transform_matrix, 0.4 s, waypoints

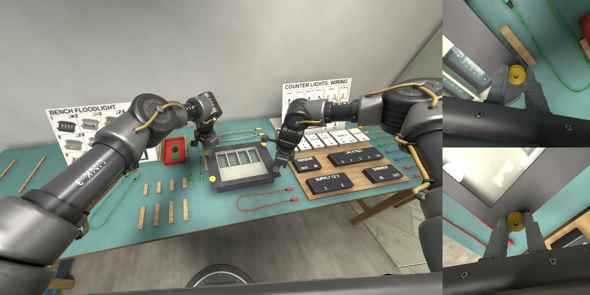R 537 -272 942, 0 -1 -100, 91 -41 0, 23. L 644 37 941, 0 0 -100, 70 71 -1, 23. Base. Camera 129 -4 1533, 67 -3 -74, -5 -100 0
right matrix: 0.407 0.913 -0.004 0.537 0.913 -0.407 -0.006 -0.272 -0.007 -0.001 -1.000 0.942; gripper: 0.023
left matrix: -0.710 0.704 -0.004 0.644 0.704 0.710 -0.005 0.037 -0.001 -0.006 -1.000 0.941; gripper: 0.023
base: 0.000 0.000 0.000

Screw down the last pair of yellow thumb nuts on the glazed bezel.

right matrix: 0.976 0.219 0.001 0.537 0.219 -0.976 -0.002 -0.272 0.000 0.002 -1.000 0.942; gripper: 0.020
left matrix: 0.141 0.990 -0.004 0.644 0.990 -0.141 -0.003 0.038 -0.004 -0.004 -1.000 0.942; gripper: 0.020
